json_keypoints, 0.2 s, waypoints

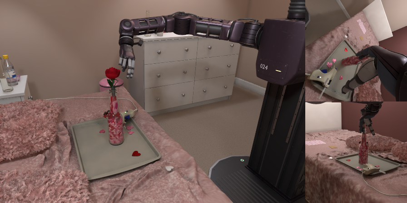R 579 -339 237, 27 0 -96, 7 100 2, 81, tips 13 -11 103, 20 89 104, 5 90 105, -9 34 56, -18 33 50. Camera 861 524 514, -39 -82 -42, -91 42 1
{"arm": {"points": [546.9, -339.4, 352.2, 575.4, -389.2, 235.4, 582.4, -288.8, 237.7], "thumb": [12.6, -10.6, 103.2], "index": [19.9, 88.9, 104.3], "middle": [5.2, 89.6, 105.3], "ring": [-8.6, 33.6, 56.1], "little": [-17.6, 33.2, 50.3]}}

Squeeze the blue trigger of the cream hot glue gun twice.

{"arm": {"points": [547.3, -339.3, 331.5, 575.7, -389.2, 214.7, 582.7, -288.9, 216.9], "thumb": [12.5, -10.3, 103.3], "middle": [4.8, 89.6, 105.3], "ring": [-8.7, 33.9, 56.0], "little": [-17.7, 32.7, 50.4]}}
